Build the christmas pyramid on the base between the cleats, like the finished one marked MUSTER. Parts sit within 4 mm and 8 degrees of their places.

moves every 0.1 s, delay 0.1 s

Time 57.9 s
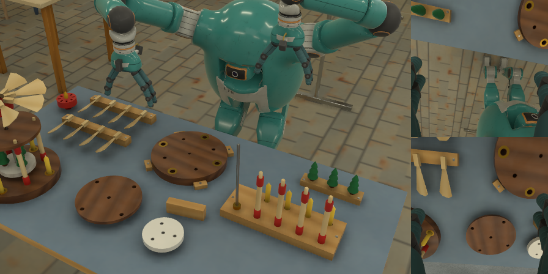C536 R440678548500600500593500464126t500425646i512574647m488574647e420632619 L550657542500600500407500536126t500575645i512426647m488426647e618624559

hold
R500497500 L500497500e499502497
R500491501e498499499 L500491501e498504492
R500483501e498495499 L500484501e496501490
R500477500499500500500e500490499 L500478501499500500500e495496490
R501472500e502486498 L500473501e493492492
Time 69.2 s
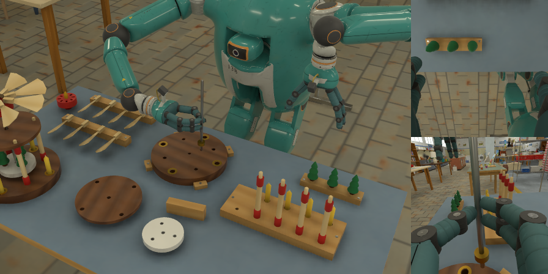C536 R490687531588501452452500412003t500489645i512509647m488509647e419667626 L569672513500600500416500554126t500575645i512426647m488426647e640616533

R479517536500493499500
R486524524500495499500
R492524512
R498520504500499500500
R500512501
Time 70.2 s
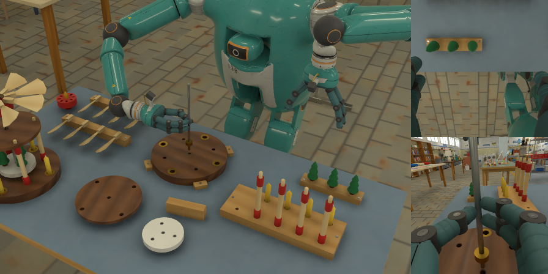C536 R481701545592500460460501408003t500489645i512508647m488509647e417670636 L569672513500600500416500554126t500575645i512426647m488426647e640616533

R500508500
R501509500 L500500501
R500511500
R500512500
R500510500
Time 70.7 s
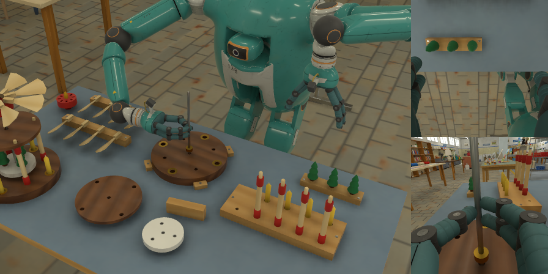C536 R481707545592500460460501408003t500489645i512509647m488509647e419674635 L569672513500600500416500554126t500575645i512426647m488426647e640616533

R500506500
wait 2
Rt500507497i500495498m500495498
Rt500502499i500498499m500498499
Rt500499500i500501500m500501500
Rt500498500i500502500m500502500
Rt500497500i500503500m500503500
Rt500496500i500504500m500504500
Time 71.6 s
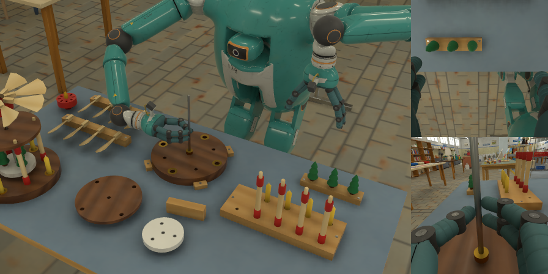C536 R481709545592500460460501408007t500486646i512510647m488510647e420675634 L569672513500600500416500554126t500575645i512426647m488426647e640616533

Rt500491500i500510500m500510500
Rt500493500
Ri500507500
hold
R499500501
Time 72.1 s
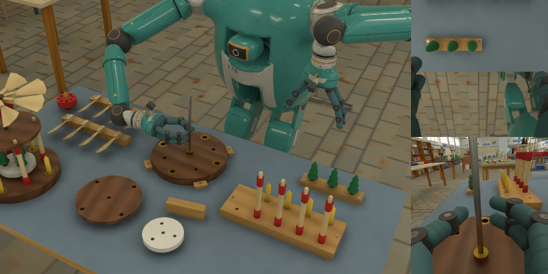C536 R481709545592500460460501408025t500478646i512520647m488520647e420675634 L569672513500600500416500554126t500575645i512426647m488426647e640616533

R492500504
R484500507
R479500509
R479500509
R483500507
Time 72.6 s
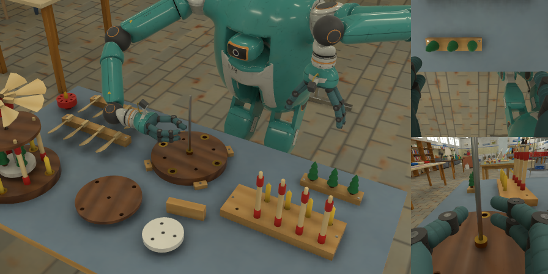C536 R474709548592500460460501408026t500478646i512521647m488521647e418674637 L569672513500600500416500554126t500575645i512426647m488426647e640616533

R488500505
R494500503
R498500501
hold
hold
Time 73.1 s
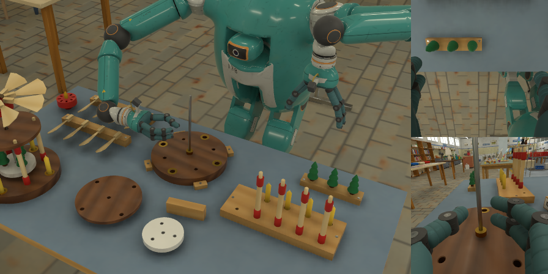C536 R470709550592500460460501408026t500478646i512521647m488521647e418673639 L569672513500600500416500554126t500575645i512426647m488426647e640616533

B501500499
B507502490
B518505474
B530507457
B539509445
B544510439
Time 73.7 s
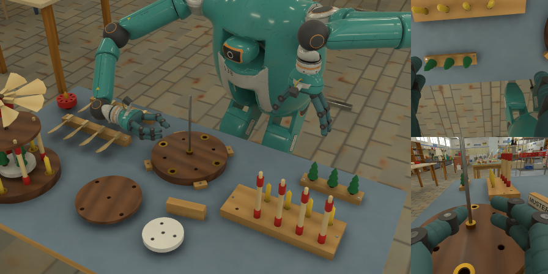C536 R459709549587501452452501413026t500478646i512521647m488521647e416673641 L554671503500600499421500562126t500575645i512426647m488426647e630616519

B543510440
B537509447
B528507459
B515504477
hold
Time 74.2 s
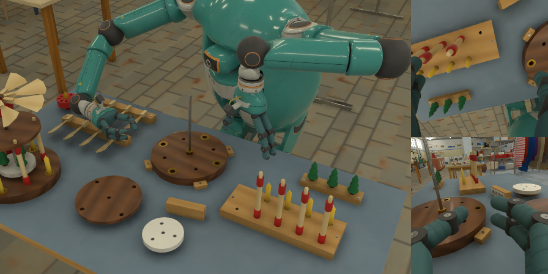C536 R435710548577500436436502423026t500478646i512521647m488521647e411673649 L520672485500600500435500576126t500575645i512426647m488426647e596616485

hold
hold
hold
hold
hold
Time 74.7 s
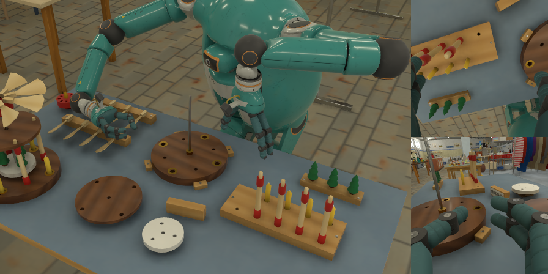C536 R435709549576500435435501424026t500478646i512521647m488521647e411673649 L520672486500600500435500576126t500575645i512426647m488426647e594616483

hold
R498493502494495507500t500497500i500503500m500503500 L490508494502494499500t500497500i500503500m500503500
R494485504488489515500t500489500i500511500m500512500 L479517487504488499500t500496501i500503501m500503501
R491478505482485522500t500481500i500519500m500520500 L469525482505483498500t500488504i500510503m500510503
R490472507478482527500t500475500i500525500m500525500 L463529478506479498500t500498501i500502501m500502501
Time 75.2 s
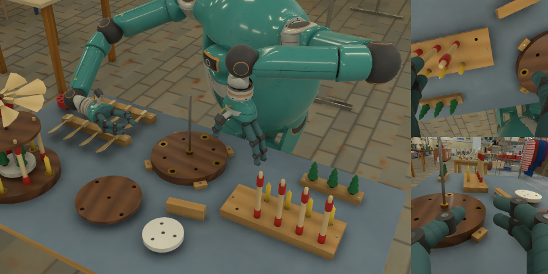C536 R434705550582505444445482418038t500472646i512527647m488527647e410671647 L514676482501600504426498567126t500572646i512429647m488429647e589617481

R490470509477480529500t500473500i500528500m500527500 L461531477506478498500t500489503i500509502m500509502
R491470509477479529500t500475500i500528499m500527499 L462531477506477498500t500503497i500498498m500498498
R491470509477478528500m500519499 L462531477506477498500t500496501i500503501m500503501e458517492
R491469509477477527500t500489499 L461531477507478498500t500506497i500496498m500496498e456517495
R491469509478476527500t500494500 L461530477506478498500
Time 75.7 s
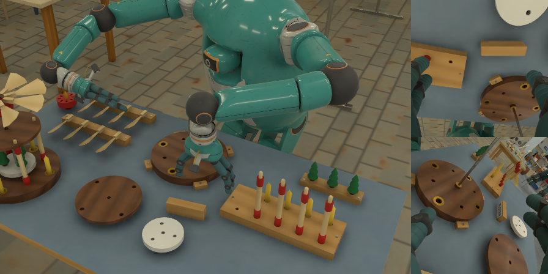C536 R429690556589534470502430428109t500437646i512563647m488563647e406657641 L492694470502598518405496530115t500566648i512434648m488434648e566627474

R491468509479475527500t500496500 L462530477506477498500
R492469509480474526500t500499500 L462531477506478498500
R492468510481473526500 L464531478506479499500
R492467510482472526500 L472532484504483499500
R492466510483471526500 L482531489502489499500
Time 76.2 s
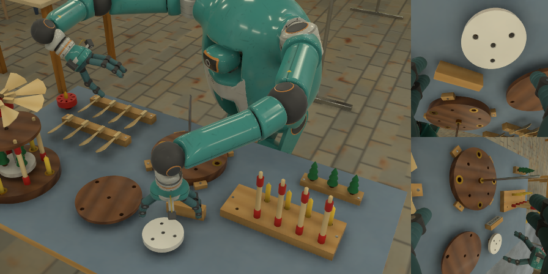C536 R423673562572569491565428476115t500433646i512565646m488565647e405641638 L472711458496595530401500489121t500570645i512431647m488431647e541640476

R492466511485470525500 L491525494501495500500
R492466512487469525500 L497519498
R492465512489469526500e505466502 L499511500
R492466511490469526500e508459508
R493470511492472523500e509463512
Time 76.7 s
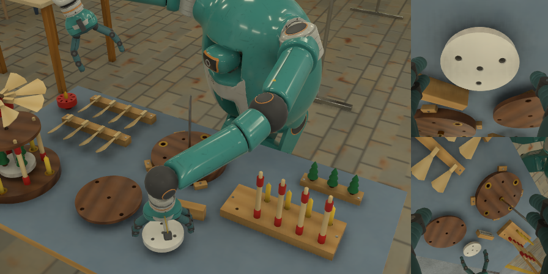C536 R418655568532595501588470538115t500433646i512565646m488565647e406624638 L469721456495595531402500483121t500570645i512431647m488431647e531649480

R494474510494476520500e508471511
R495482507496482515500e506480510
R497488504497488510500e504488508
R499492502498494505500
hold
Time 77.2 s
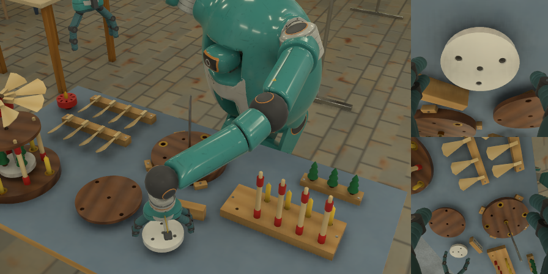C536 R414644572503600498573500569115t500433646i512565646m488565647e410610644 L469721456495595531402500483121t500570645i512431647m488431647e531649480

hold
hold
hold
hold
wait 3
L500509500499500500500
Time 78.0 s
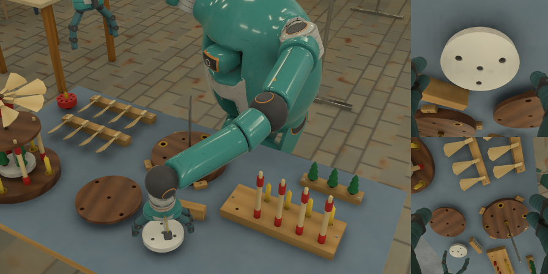C536 R414644572503600497572500569115t500433646i512565646m488565647e411609645 L469721456495595531402500483121t500570645i512431647m488431647e531649480

L499517500
L499518500
L500513500
L501508500
hold
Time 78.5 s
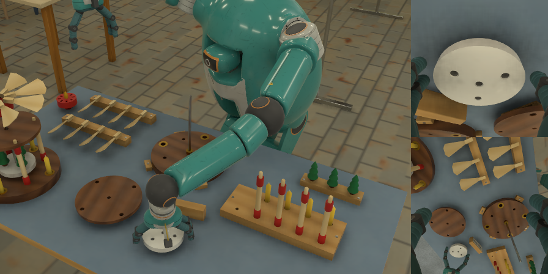C536 R414644572503600497572500569115t500433646i512565646m488565647e411609645 L469728456495595530401500483121t500570645i512431647m488431647e530653481

hold
Lt500495500i500504500m500504500
Lt500494500
Li500504500m500504500
Lt500497500i500504500m500504500
Lt500498500i500504500m500504500
Lt500498500i500504500m500504500
Lt500498500i500504500m500504500
Lt500497500i500504500m500504500
Lt500501500i500504500m500499500
Lt500502500i500504500
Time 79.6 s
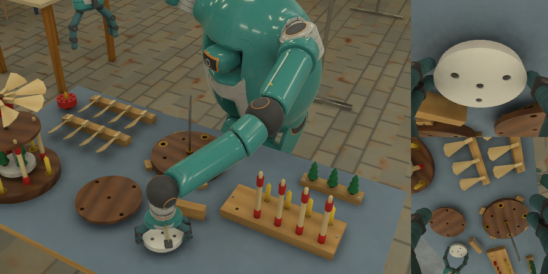C536 R414644572503600497572500569115t500433646i512565646m488565647e411609645 L469729456495595530402500483104t500562645i512443647m488440647e530653481

Li500504500
Li500504500
Li500504500
Li500504500
Lt500494500i500502500m500502500
Lt500484501i500508500m500509501
Lt500475501i500515500m500516501
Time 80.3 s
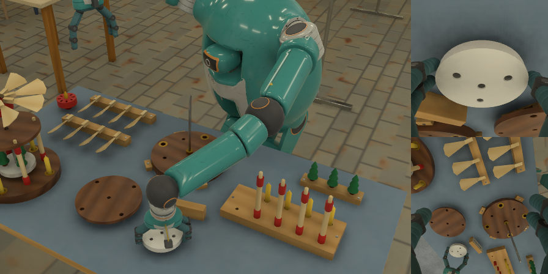C536 R414644572503600497572500569115t500433646i512565646m488565647e411609645 L469729456495595530402500483102t500562645i512446647m488440647e530653481

Lt500475501i500520500m500518502
Lt500475500i500523499m500519501
Lt500475500
hold
Li500522500
hold
L500498500
L500488500
L500476500
L500465500
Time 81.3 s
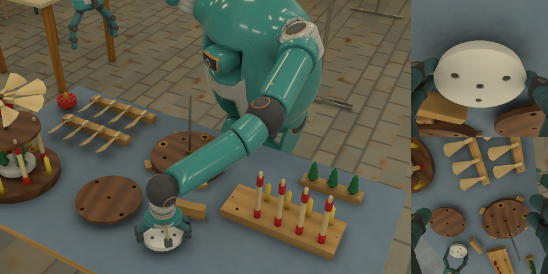C536 R414644572503600497572500569115t500433646i512565646m488565647e411609645 L469727456495595530402500483098t500559646i512447647m488442647e530652480

L500457500
L500451500
L500450500
L500448500
L500449500
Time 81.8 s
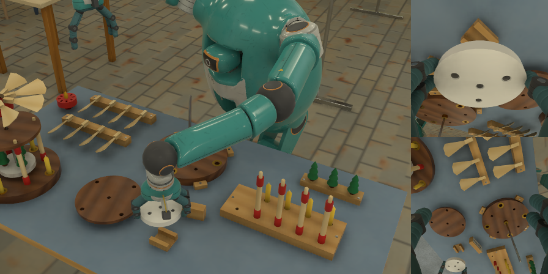C536 R414644572503600497572500569115t500433646i512565646m488565647e411609645 L468703456495595530402500482098t500559646i512447647m488442647e534639478

L500454500
L500460500
L500471500
L500480500
L500490500
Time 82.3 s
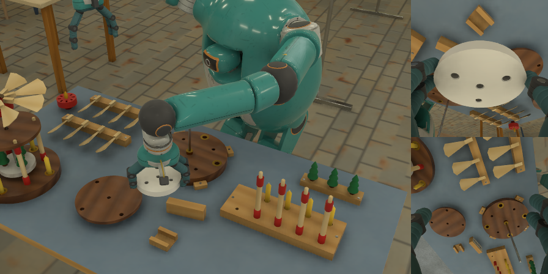C536 R414644572503600497572500569115t500433646i512565646m488565647e411609645 L469680456495595530402500482098t500559646i512447647m488442647e534629479

hold
hold
hold
hold
B497499505
B487498517
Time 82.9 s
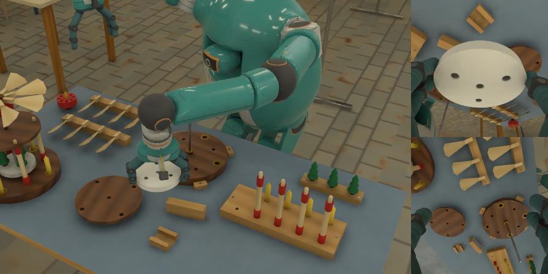C536 R414644572503600497572500569115t500433646i512565646m488565647e411609645 L469677456495595530402500482098t500559646i512447647m488442647e534627479

L501499501 B475495534
B465493550
B458491560
B456490562
B458491558
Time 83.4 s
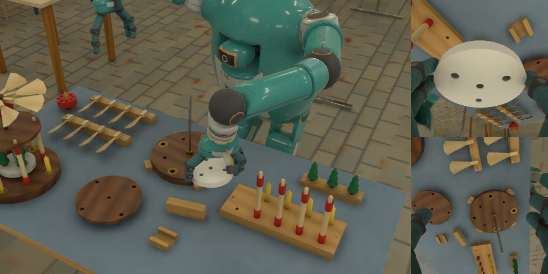C536 R432643566503600498560500580115t500433646i512565646m488565647e415609638 L505677461490595529406500466098t500559646i512447647m488442647e561627492

B466492549
B477495533
B490498515
hold
hold
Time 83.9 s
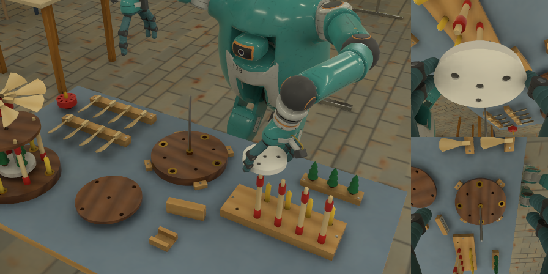C536 R447643565503600498549500587115t500433646i512565646m488565647e422609632 L533677470486595527411500454098t500559646i512447647m488442647e589627511

hold
hold
hold
hold
hold
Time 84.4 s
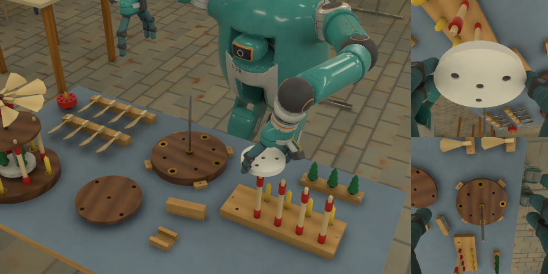C536 R446643564503600498549500587115t500433646i512565646m488565647e422609632 L532677469486595527411500454098t500559646i512447647m488442647e588627510

L493496510500504500500
L485490521500508500500
L478486531500512500500
L474485537500515500500
L473484539500516500500
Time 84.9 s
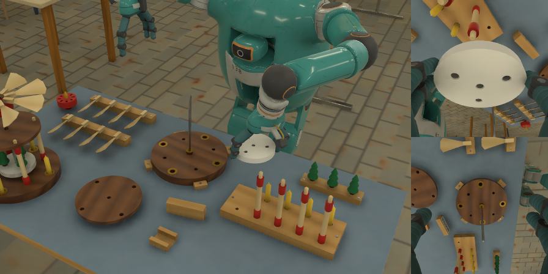C536 R446643564503600498549500587115t500433646i512565646m488565647e422609632 L525673479490595529405500468098t500559646i512447647m488442647e587625511

L472483539501516500500
L472483539501516500500
L472483540501516500500
L473484540500516500500
L472484540500516501500
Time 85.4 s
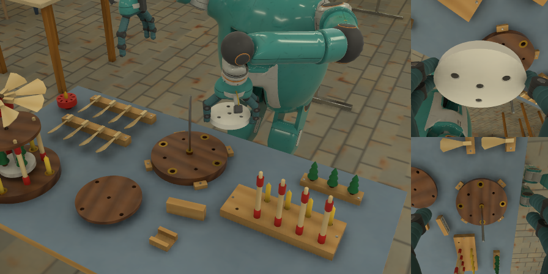C536 R446644564503600498549500587115t500433646i512565646m488565647e422609632 L510664501500595531400501498098t500559646i512447647m488442647e579621513

L472484539501516501500
L472486540501516500500
L471491541500516500500e469492514
L471497541500516500500e468494515
L472504540501515500500e468500515
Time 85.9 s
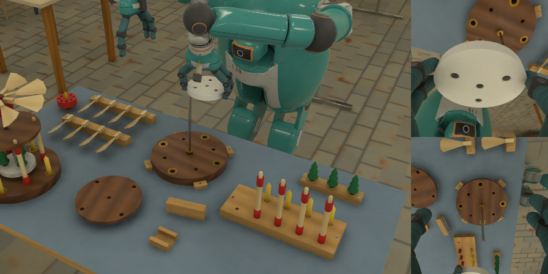C536 R446643564503600498549500587115t500433646i512565646m488565647e422609632 L494657523509595529404500529098t500559646i512447647m488442647e563617518

L474511537501514500500e470505515
L480516529500511501500
L487523520500507501500
L494523509501504500500
L498517502
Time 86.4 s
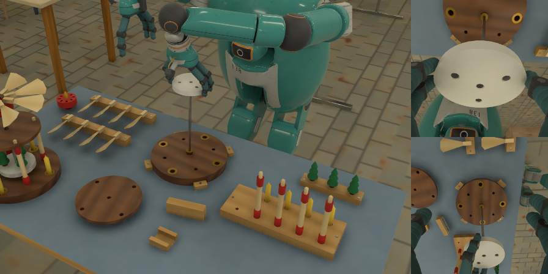C536 R446644564503600498549500587115t500433646i512565646m488565647e422609632 L484666539515595527412500548098t500559646i512447647m488442647e549619525

L500510500
hold
hold
hold
L499504499499500500500
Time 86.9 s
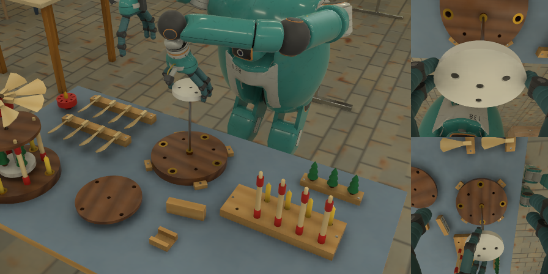C536 R446643564503600498549500587115t500433646i512565646m488565647e422609632 L484669540515595528413499549098t500559646i512447647m488442647e549622525

L498508499
L498508500
L499506500
L500504500
L500504500
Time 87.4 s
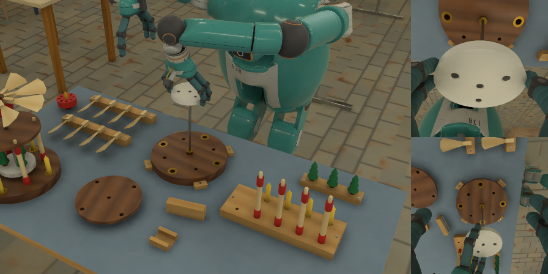C536 R446644564503600498549500587115t500433646i512565646m488565647e422609632 L483673539515595527413500549098t500559646i512447647m488442647e548624525

hold
L500501500
hold
hold
L500511500
L499524500
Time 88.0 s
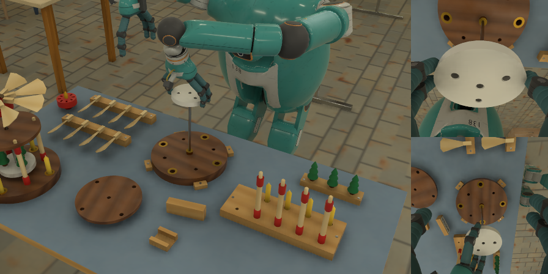C536 R446643564503600498549500587115t500433646i512565646m488565647e422609632 L483674539515595527413500549098t500559646i512447647m488442647e548624524

L499532501
L499534501500499500500
L498535501
L498535501
L499535501
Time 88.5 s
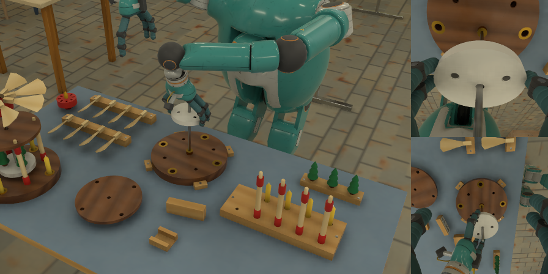C536 R446644564503600498549500587115t500433646i512565646m488565647e422609632 L482692540515595527412500548098t500559646i512447647m488442647e548633523

L499532501
L499525500
L499517501
L499509501
hold
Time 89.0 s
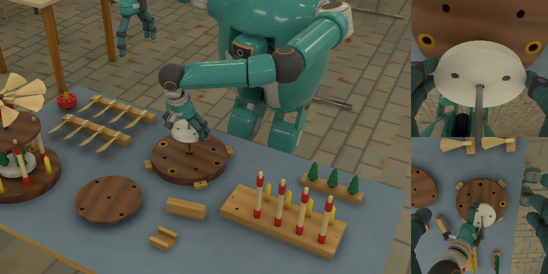C536 R446644564503600498549500587115t500433646i512565646m488565647e422609632 L482706540515595527412500548098t500559646i512447647m488442647e547642524

hold
L500510499
L500521499
L500527500
L500526500
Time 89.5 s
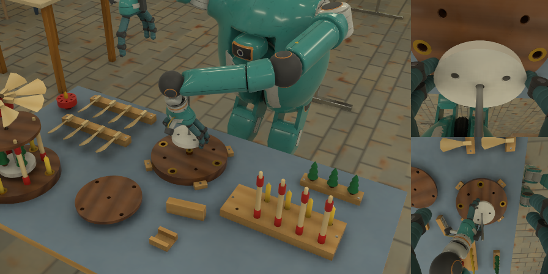C536 R446644564503600498549500587115t500433646i512565646m488565647e422609632 L482713540515595527412500548098t500559646i512447647m488442647e547645524

L500523501
L500518500
L500514500500501500500
L500511500
hold
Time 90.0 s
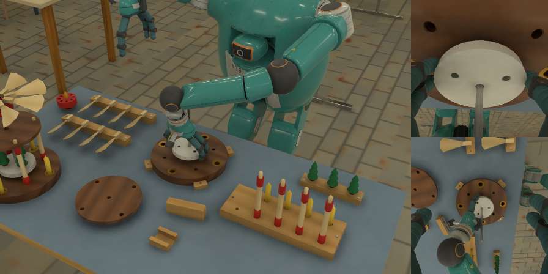C536 R446644564503600498549500587115t500433646i512565646m488565647e422609632 L482723540515595527413500549098t500559646i512447647m488442647e545651526

L500501500
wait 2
L500501500t500487501i500511501m500509501
Lt500499500i500500501m500500501
Lt500501500i500499500m500498500
Lt500503500i500498500m500498500
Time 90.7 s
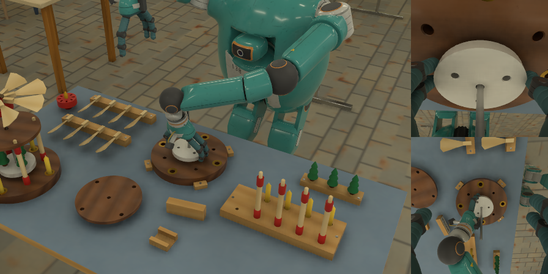C536 R446644564503600498549500587115t500433646i512565646m488565647e422609632 L481724540515595527413500549100t500560645i512446647m488441647e545652526

Lt500503500i500497500m500497500
Lt500507500i500489500m500493500
Lt500507500i500487500m500490500
Lt500506500m500495499
hold
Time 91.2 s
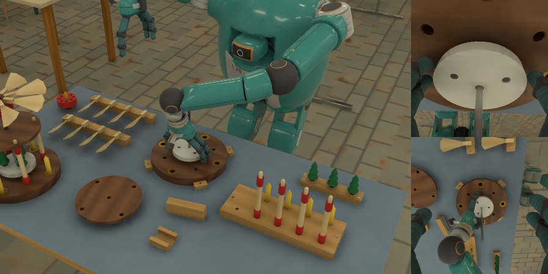C536 R446644564503600498549500587115t500433646i512565646m488565647e422609632 L482724540515595527413500549116t500568645i512436647m488433647e545652526

hold
hold
Lt500499500m500499500
R495499503 L498494496
R486499509 L495485490
